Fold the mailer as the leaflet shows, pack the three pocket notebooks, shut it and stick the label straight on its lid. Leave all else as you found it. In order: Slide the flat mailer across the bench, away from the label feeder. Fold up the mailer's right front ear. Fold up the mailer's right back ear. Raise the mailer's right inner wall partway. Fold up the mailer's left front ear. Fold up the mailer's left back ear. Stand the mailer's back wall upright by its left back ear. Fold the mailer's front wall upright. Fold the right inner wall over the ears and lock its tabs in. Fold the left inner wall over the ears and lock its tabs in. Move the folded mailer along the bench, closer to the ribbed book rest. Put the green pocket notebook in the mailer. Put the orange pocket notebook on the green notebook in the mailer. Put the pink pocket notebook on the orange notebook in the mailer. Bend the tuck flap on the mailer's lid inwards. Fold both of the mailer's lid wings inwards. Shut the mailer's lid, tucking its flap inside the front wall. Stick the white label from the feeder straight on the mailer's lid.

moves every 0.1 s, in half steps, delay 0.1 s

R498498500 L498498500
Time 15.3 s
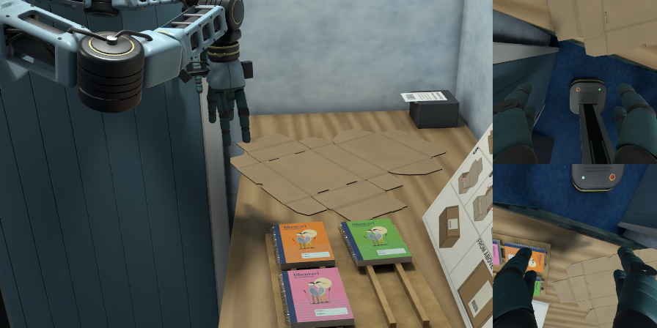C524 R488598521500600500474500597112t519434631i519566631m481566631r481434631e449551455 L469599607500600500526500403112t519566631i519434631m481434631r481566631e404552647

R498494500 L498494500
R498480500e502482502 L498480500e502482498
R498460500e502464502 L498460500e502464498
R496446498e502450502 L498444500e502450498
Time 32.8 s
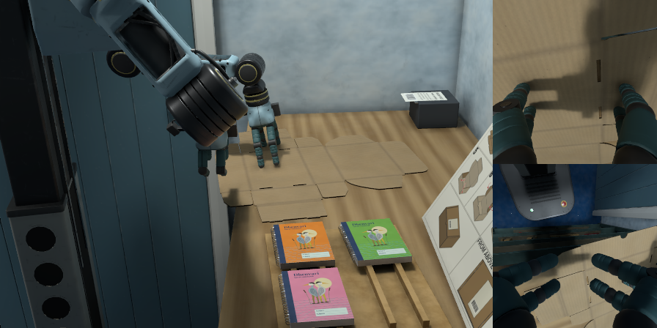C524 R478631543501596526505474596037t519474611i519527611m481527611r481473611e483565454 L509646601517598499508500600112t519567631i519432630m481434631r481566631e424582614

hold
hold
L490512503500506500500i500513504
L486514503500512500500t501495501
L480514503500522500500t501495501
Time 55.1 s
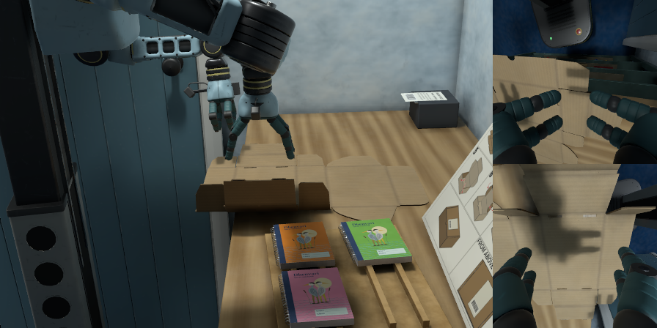C524 R503622545499600500400499507112t519434631i519566631m481566631r481434631e503546472 L482633602507596473507526596033t519525610i519476610m481476610r481524610e401575620

hold
Lt500501500
hold
R498500496
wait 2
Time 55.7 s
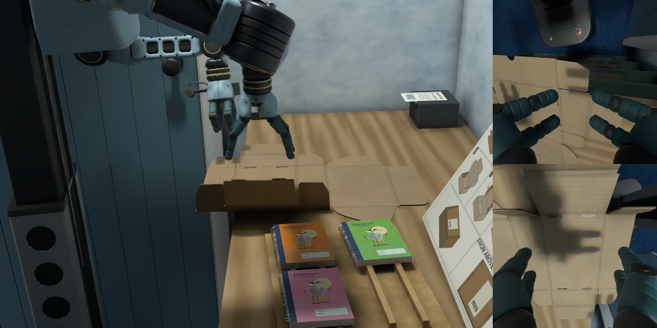C524 R503622545500600500400500507112t519434631i519566631m481566631r481434631e503546472 L482633602507596473507526596037t519526611i519474611m481474611r481526611e401575620

hold
R498522498e498504506
R498548498e493514513
R498580498 L500500498e501504492
R498596498 L500502498
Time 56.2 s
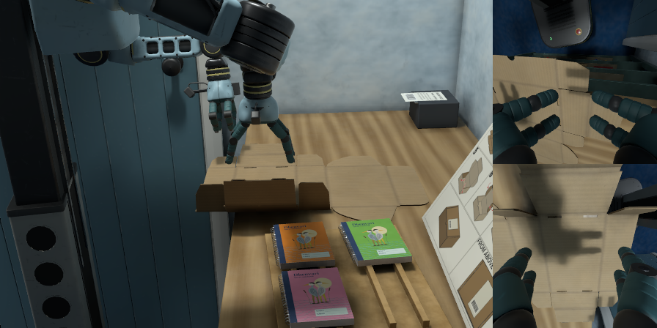C524 R502626545499600500400499507112t519434631i519566631m481566631r481434631e502547473 L482633602507596474507526596037t519526611i519474611m481474611r481526611e401575620

R498590496 L498512500492500503500
R498572498 L498524502482502505500
R498552498 L498540506470504508500
R498540498 L499554508465504510500
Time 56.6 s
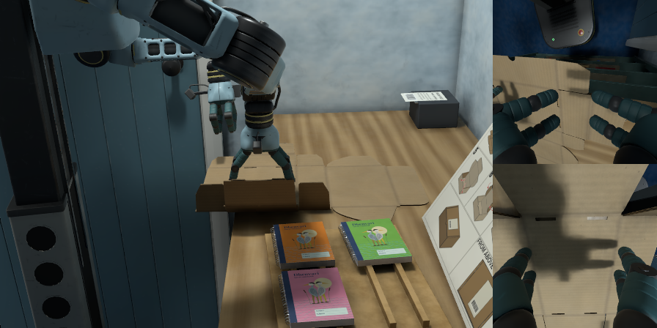C524 R502642545499600500400499507112t519434631i519566631m481566631r481434631e499553476 L482635602505595469507531595037t519526611i519474611m481474611r481526611e402575619

R498532498 L499562508463504513500
R500526498 L498568506467504510500
R498520498 L498568502474502506500
Rt500500501r500501501 L500566496486500503500
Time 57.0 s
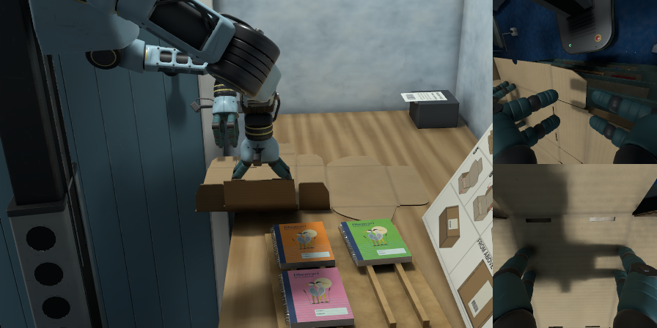C524 R502647545500600500400500507112t519434630i519567631m481567631r481433630e497556478 L481645603497586448506552585037t519526611i519474611m481474611r481526611e410577620

L501544478
Ri500499501m500499501 L499518460504500500500
Ri500498501 L497486450512500499500e474506478
Rm500498501 L497464452516500499500e467500480
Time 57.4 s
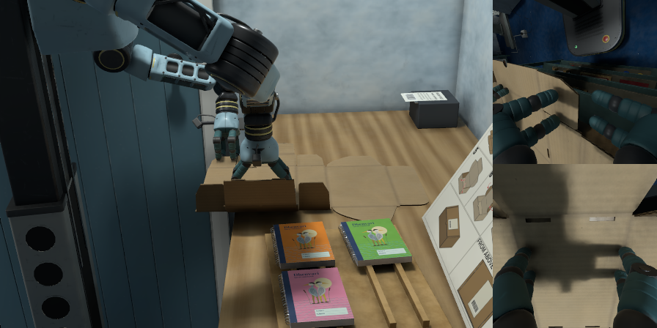C524 R502647545500600500400500507112t519433631i519567631m481567631r481433631e497556478 L481654599496582443506557582037t519526611i519474611m481474611r481526611e414579618

L497444458514500499500e467498488
Rt499501501i500498501r500502501 L500432464510500499500e474494496
L499432458504500500500e480496493
L498440448496500500500e485500487
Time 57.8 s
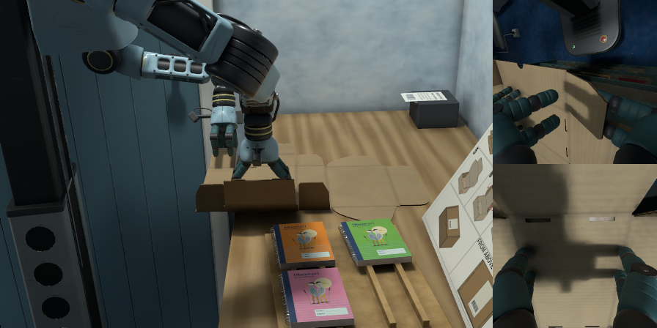C524 R502647545500600500400500507112t519433631i519566631m481566631r481433631e497556478 L480646592497587451506549587037t519526611i519474611m481474611r481527611e408579615

Rt500502500m500498501 L498458434490500503500
Rr500503501 L497474426486500503500
L497496422486500501500
L495516424488500501500
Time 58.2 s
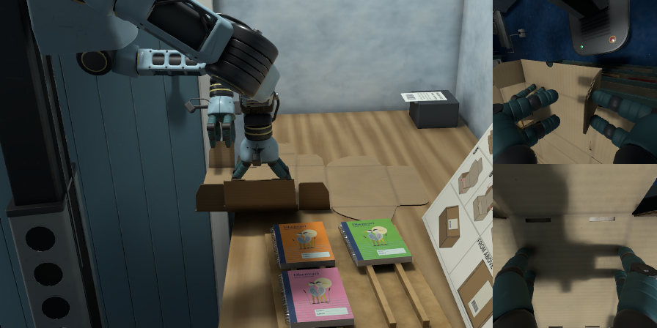C524 R502647545500600500400500507112t519433631i519567631m481567631r481433631e497556478 L480637581497585448506552585037t519527611i519474611m481474611r481527611e406579612

L495538432490500501500
Rt499502501i500497502 L496550446
Rm500497502 L500540466
Rr500503502 L501516488
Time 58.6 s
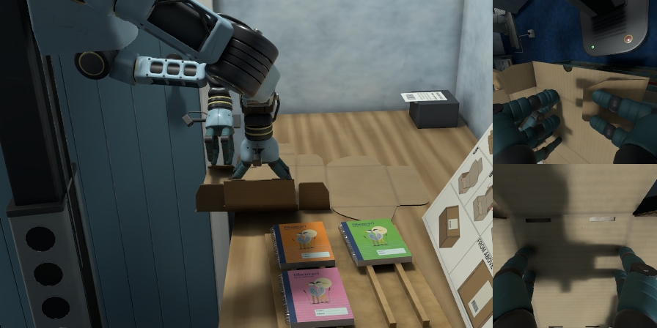C524 R502647545500600500400500507112t519434631i519567631m481567631r481433631e497556478 L478642568496582443505557582037t519526611i519474611m481474611r481526611e407581607

L503480518504500500500e494498502
Ri500496501m500496501 L505454544508500499500
L509448568514500499500
Rr500504501 L518460581522500499500
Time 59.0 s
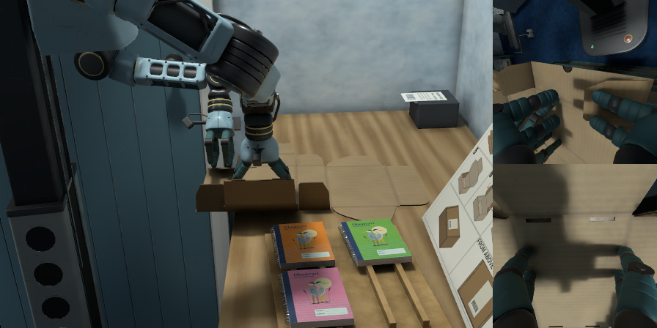C524 R502647545500600500400500507112t518434631i519567631m481567631r481433631e497556478 L479641569497583444506556583037t519526611i519474611m481474611r481526611e406581607

R500520498t500503501 L541478579528500498500
L571492569530500500500
L596506552528500500500e591514510
L609518539524500498500e604514499
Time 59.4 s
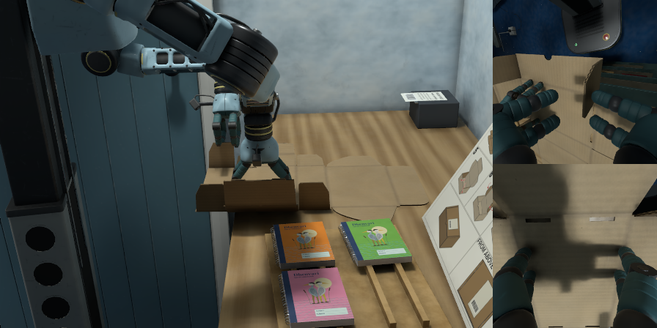C524 R502647545500600500400500507112t519434631i519567631m481567631r481433631e497556478 L485636583498590458506543590037t519526611i519474611m481474611r481526611e411580614

L614524528522500499500e610508491
L616524526522500499500
Ri500495502r500504502 L616524526522500499500
Rm500495502 L616526526522500497500
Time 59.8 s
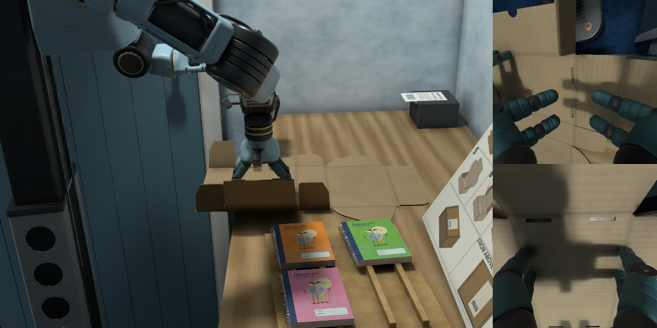C524 R502647545500600500400500507112t519434631i519567631m481567631r481434631e497556478 L505640590497596471506529595037t519526611i519474611m481474611r481526611e431582613

L614526524520500497500
L608526523520500497500
L583530516516500497500
Ri500494502r500505501 L555536510512500497500
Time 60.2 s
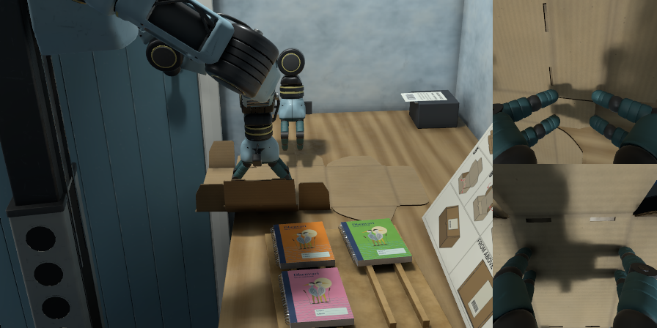C524 R502647545500600500400500507112t519434631i519567631m481567631r481434631e497556478 L526644595498598483507517598037t519526611i519474611m481474611r481526611e452577610

L526538502
Rm500494502 L510534497
L501524492
L499512486
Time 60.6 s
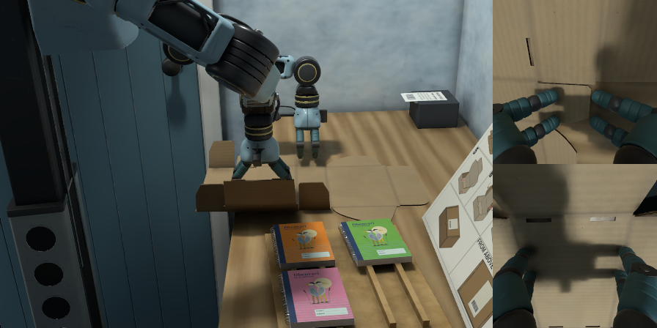C524 R502647545500600500400500507112t519434631i519567630m481567631r481434631e497556478 L533651596499599488507512599037t519526611i519474611m481474611r481526611e461574607

Ri500493503
Rt499503502m500494503r500505503
hold
Lt500501501
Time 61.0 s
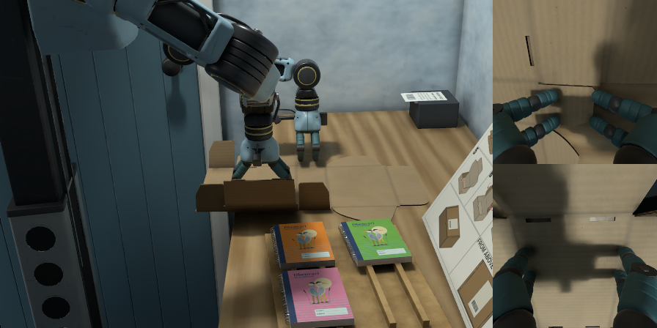C524 R502647545500600500400500507112t519434631i519567631m481567631r481434630e497556478 L533651595499599488507512599036t519526610i519474611m481474611r481526610e461574606

Rm500494502 Lr500501501
L499506492
L499506488
Rm500494502 L499504482
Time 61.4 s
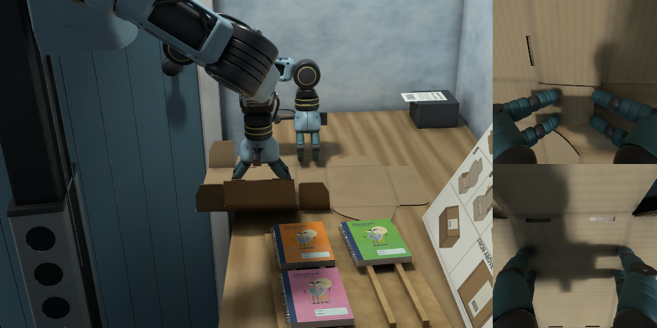C524 R502647545500600500400500507112t518434631i519566631m481566631r481433631e497556478 L533651595499599489507511599037t519527611i519474611m481474611r481527611e461574606

Rt499503501 L499494482
Rr500506502 L497482482
L497470482
L497460480496500500500t500497498r500497498
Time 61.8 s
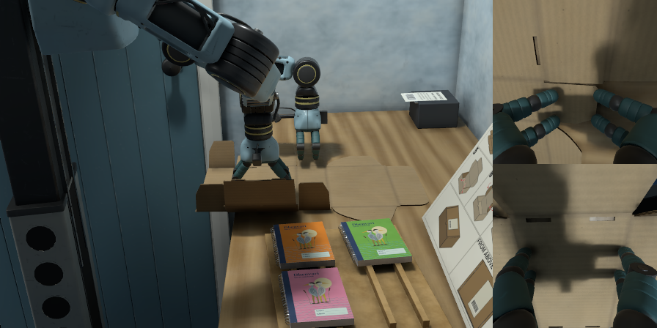C524 R502647545500600500400500507112t519434631i519567631m481567631r481434631e497556478 L533649594499599489507511599039t519529613i519474611m481474611r481529613e460574606

Rm500493503 L496452472490500501500t500497497r500496497
L495450462484500501500
Ri500492503 L495452450480500503500t500496496r500496496
Rt499503501 L495462450478500503500
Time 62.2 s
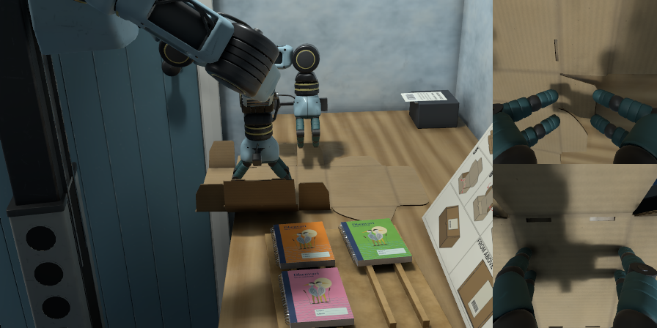C524 R502647545500600500400500508112t518434631i519567631m481567631r481434631e497556478 L533640590500599483507517598038t519527612i519474611m481474611r481528612e458575607

Rt499503500 L497484484474500504500r500497498
L500508530470500502500
L502530562468500502500r500500501
Rt500503501i500492502m500492502 L505544568470500502500t500501501r500501501
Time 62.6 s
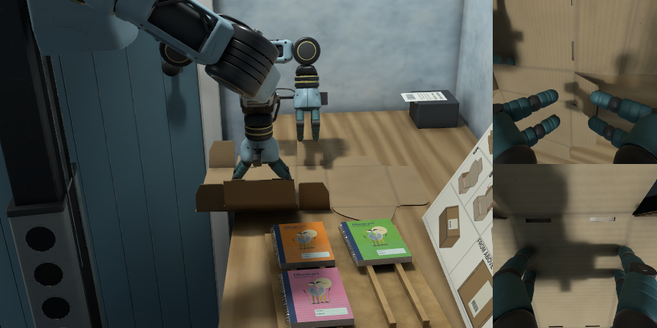C524 R502647545500600500400500508112t518434630i519566631m481566631r481434631e497556478 L532637589498595468507532595035t519525609i519474611m481474611r481524609e458575608

L503556546474500502500t500502502r500502502
L501562520480500501500
Rr500507502 L499544484
Rt500503502i500492503 L497518458496498500500
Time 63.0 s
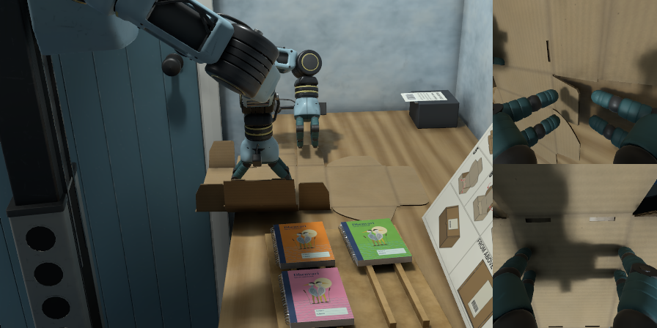C524 R502647545500600500400500507112t519434630i519566630m481566631r481433631e497556478 L533647596496589454506546588037t519526611i519474611m481474611r481526611e464570610

Rm500492503 L496484448498498500500
L497460450496500500500
L497446450
L496448444494500500500
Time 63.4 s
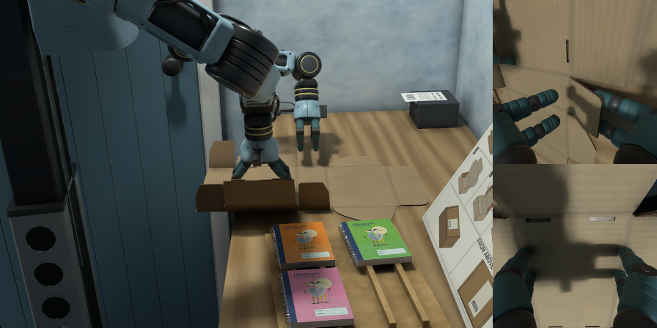C524 R502647545500600500400500507112t519434631i519566631m481566631r481434631e497556478 L532643587497588452506548587037t519526611i519474611m481474611r481526611e462572608

Rt499504502m500492504 L495460432490500501500e482516473
Ri500492504 L495474424486500501500e490512467
L495496422486500501500e498508464
L495516424486500501500e502504466
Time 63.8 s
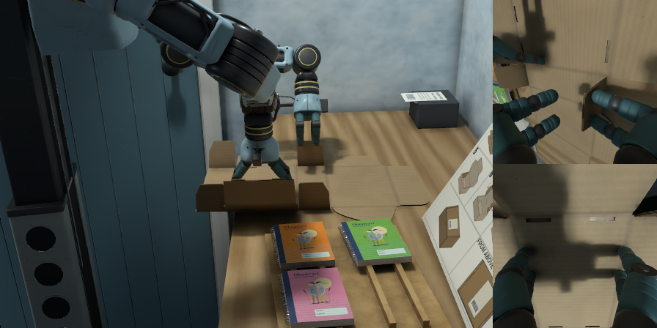C524 R502647545500600500400500507112t519434631i519566631m481566631r481434631e497556478 L531637575497585447506553585037t519527611i519474611m481474611r481527611e459575604

L495540432
Ri500491503 L496552446
Rr500507503 L498542468
Rt500504501m500492502 L499516488
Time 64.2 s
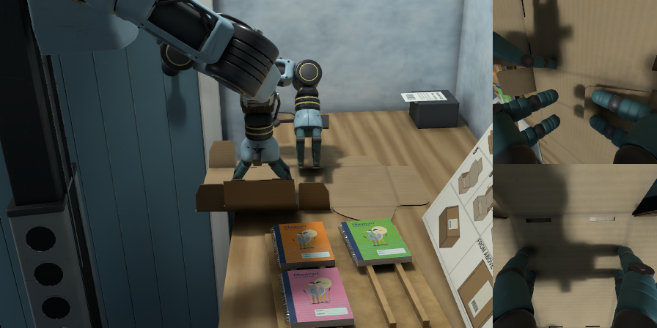C524 R502647545500600500400500508112t518434631i519566632m481566632r481434631e497556478 L530644563496582443506557582037t519527611i519474611m481474611r481526611e460575597

L501478520502500500500
Ri500491502 L503450546506500500500
L499446574516500499500
L496460586526500498500
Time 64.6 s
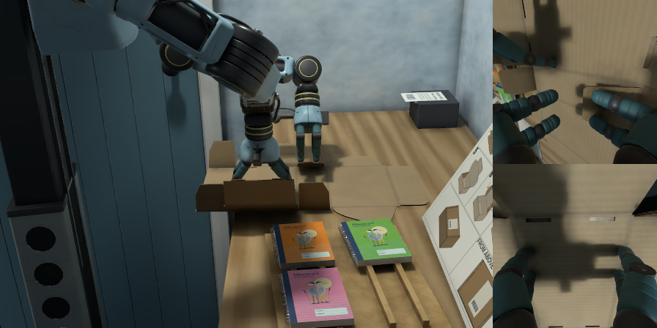C524 R502647545500600500400500507112t519434631i519566631m481566631r481434631e497556478 L531639567497583445506555583037t519526611i519474611m481474611r481526611e459576599

L495478578534498494500
L498494562537498489500
L503506540539496483500
L508512524537494481500
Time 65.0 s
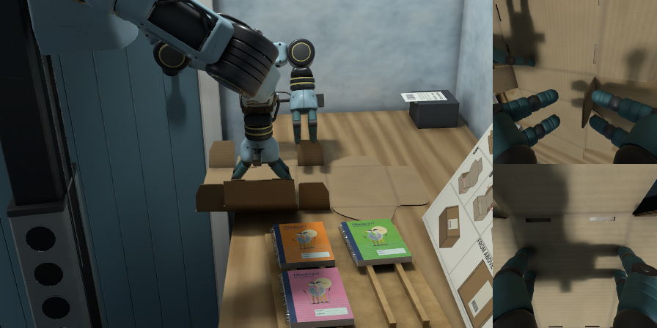C524 R502647545500600500400500507112t519434631i519566631m481566631r481434631e497556478 L530635581502593463507537593037t519526611i519474611m481474611r481526611e454577605

L509514513531494484500
L509512507521496487500
Rm500492503 L506506506513498491500
Rt499504502i500492504 L504502502506500496500
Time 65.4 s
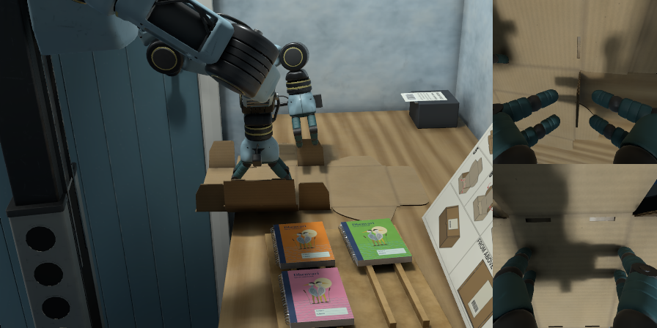C524 R502647545500600500400500507112t519434631i519566631m481566631r481434631e497556478 L532638584512597480507519598037t519526611i519474611m481474611r481526611e450579606

hold
L500502500
Ri500491503
hold
Rt499504501
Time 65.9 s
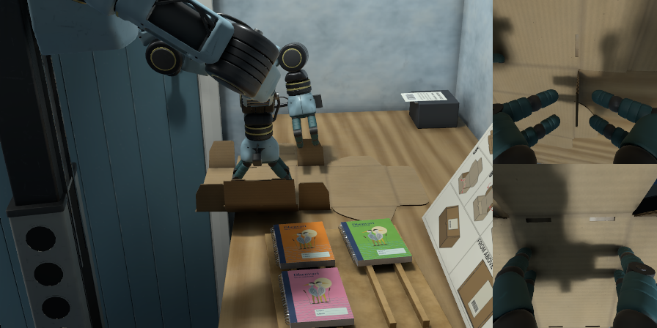C524 R502647545500600500400500507112t518434631i519566631m481566631r481434631e497556478 L532638584513597482507517598037t519526611i519474611m481474611r481526611e450579606

L502502502
hold
hold
Rr500508503
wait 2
Rt500504502m500491503 Lt500502502i500498502m500498502r500502502
Lt500510511i500490511m500490511r500511511
Lt500523519i500475519m500475519r500525519
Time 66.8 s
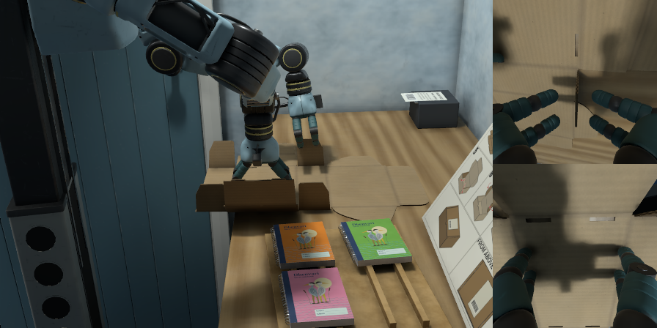C524 R502647545500600500400500507112t518434631i519566631m481566631r481434631e497556478 L532638584513597482507517598038t519527611i519473611m481473611r481527611e450579606

Lt500531517i500467517m500467517r500533517
Lt500525509i500472510m500472510r500528510
Li500482503m500482503r500518503
Lt500508499r500508500
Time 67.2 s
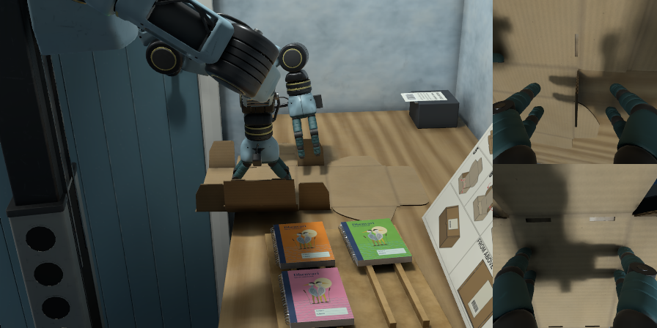C524 R502647545500600500400500507112t519434631i519566631m481566631r481434631e497556478 L532638584513597482507517598100t519559631i519442631m481442631r481558631e450579606

hold
hold
Ri500491502 Lt500489501i500501500m500502500r500497500
Lt500487502i500512504m500513504r500486504
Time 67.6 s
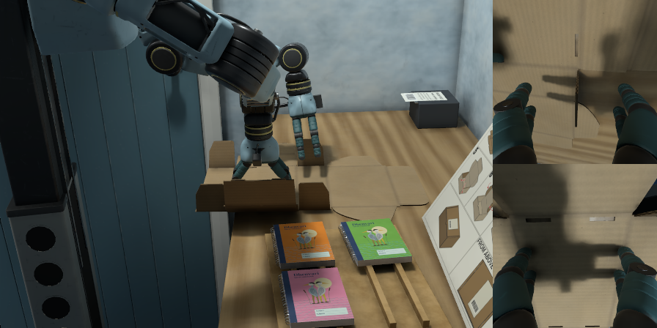C524 R502647545500600500400500507112t519434631i519566631m481566631r481434631e497556478 L532638584513597482507517598112t519566631i519434631m481434631r481566631e450579606

Rm500492503 Lt500487501i500519505m500519505r500481505
Ri500491503 Lt500487499i500519504m500519504r500481504
Rt499505501 Li500519503m500519503r500481502
Li500519501m500519501r500481501
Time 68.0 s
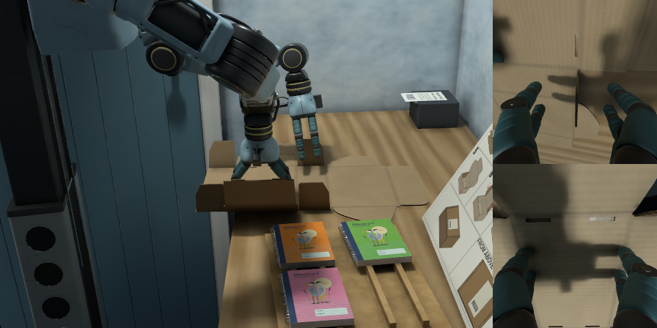C524 R502647545500600500400500507112t519434631i519566631m481566631r481434631e497556478 L532638584513597482507517598084t519550632i519449636m481450636r481549635e450579606

Li500519500m500519500r500481500
Li500519499m500519499r500481499
Ri500491504 Li500518498m500519497r500481497
Rt500504502m500491503 Li500514497m500518496r500482496
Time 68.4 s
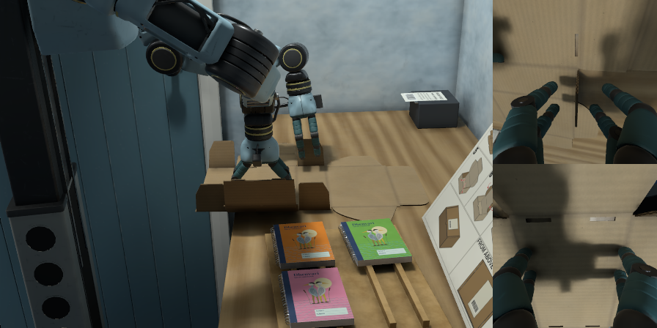C524 R502647545500600500400500507112t518434631i519566630m481566631r481434631e497556478 L532638584513597482507517598057t519544631i519471637m481471636r481528636e450579606

Li500510497m500518495r500482495
Li500507497m500518494r500483494
Li500506497m500515494r500486494
Lm500515493r500486493
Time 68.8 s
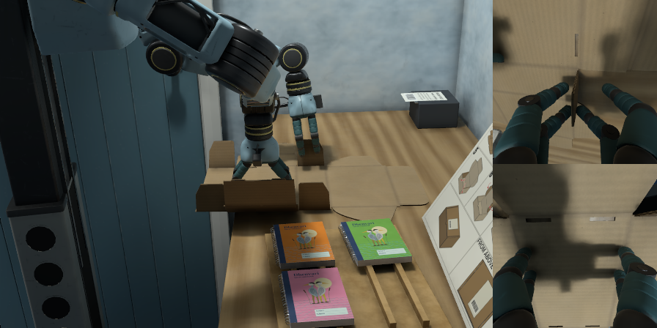C524 R502647545500600500400500507112t519434631i519566631m481566631r481434631e497556478 L532638584513597482507517598043t519544631i519485633m481492632r481508632e450579606

Lm500516492r500484492
Ri500490503
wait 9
L498498502
Rr500509502 L482488503
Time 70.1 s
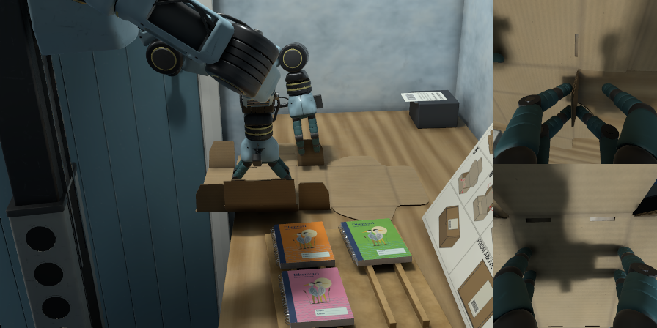C524 R502647545500600500400500507112t519434631i519566631m481566631r481434631e497556478 L532638584513598482507517598039t519544631i519489631m481493632r481507631e450579606

L464478502
Rt499504502 L446474504e447516510
Rr500508503 L434478502
R500520496500500500500 L426488501
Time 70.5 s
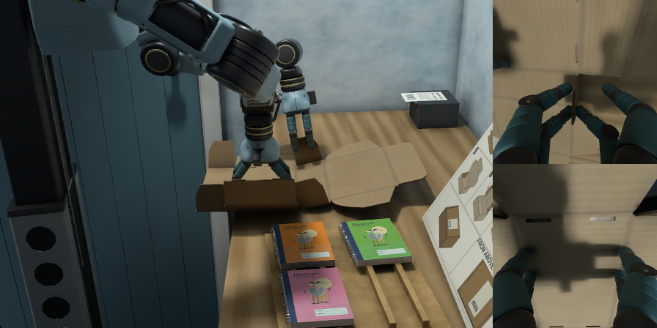C524 R502647545500600500400500507112t518434631i519566631m481567631r481435631e497556478 L528635585514597482507517598039t519544631i519489631m481493632r481507631e445581608

Rt500504502 L423500495
Rm500490504 L425516489
Ri500490504 L431530483
Rr500507503 L443538482502500506500
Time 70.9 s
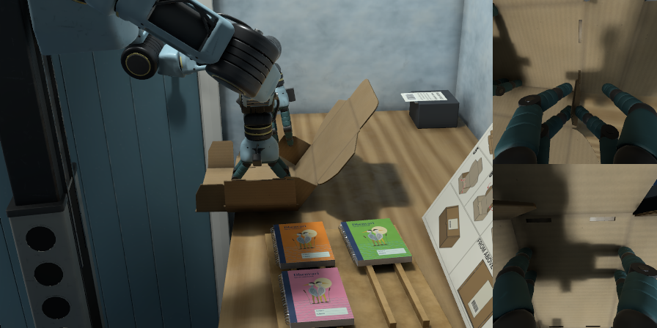C524 R502647545500600500400500507112t518434632i519566631m481567631r481435631e497556478 L515634584514597482507517598039t519544631i519489631m481493632r481507631e433583610

Rt500504501 L457542485507500508500
L473540490515502515500
L487534493526502522500
L496534494530502528500
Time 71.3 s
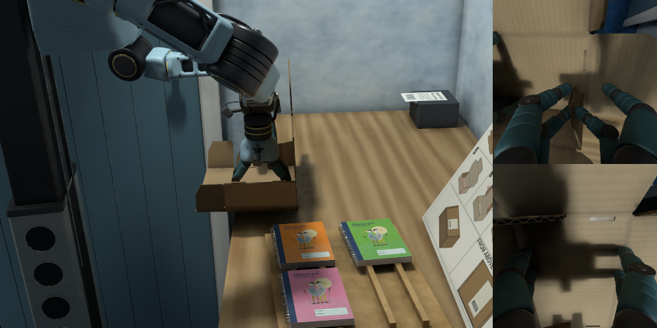C524 R502647545500600500400500507112t518434631i519566631m481566631r481434631e497556478 L507639582511598486506513599039t519544631i519489631m481493632r481506631e427583609

Ri500490503m500490503 L498534496530502526500
L500534498523502520500
R500520498 L500532498517502515500m500515493
L500536500m500514494
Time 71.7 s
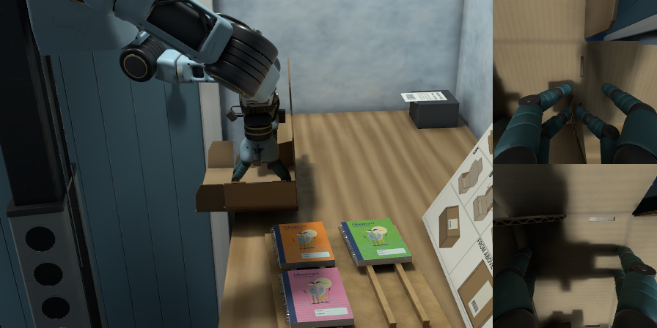C524 R502647545500600501400500507112t518434631i519566631m481566631r481434631e497556478 L506643582498600503506497600039t519544631i519489631m481494631r481507631e436583605

L500538500m500514494
L500532502
Rm500491503 L500522502500500504500
hold
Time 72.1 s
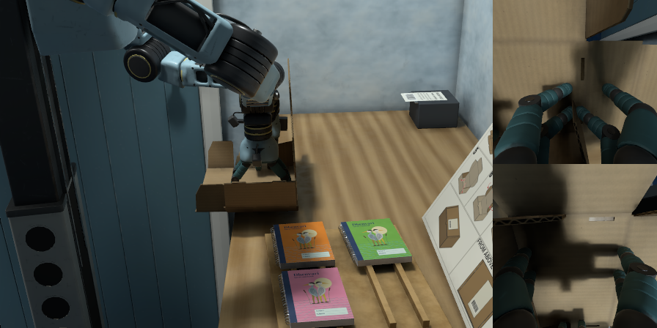C524 R502647545500600501400500507112t518434631i519565631m481565631r481434631e497556478 L506646581496600507507493600039t519544631i519489631m481495630r481508631e438583604

hold
Ri500492503m500492503
R502518498t500509501i500490501m500490501r500510501
R502502498t500513500i500487500m500487500r500514500
R502484498i500488500m500488500r500513500
